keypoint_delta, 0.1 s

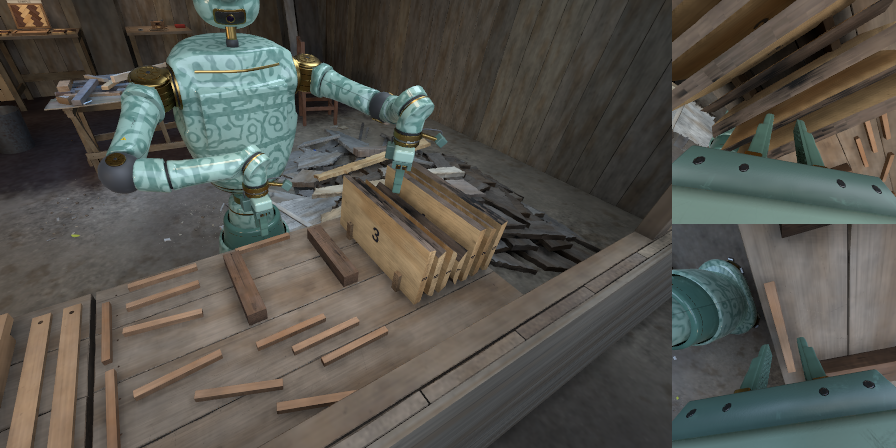R -199 597 743, 0 100 0, 49 -1 -87, 37. L 181 446 754, -3 100 -1, -22 -1 -97, 29. Base. Camera 671, 2 61 79, 100 -3 0

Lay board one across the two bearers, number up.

R500500500 L508506492488500507518500494 B500500500
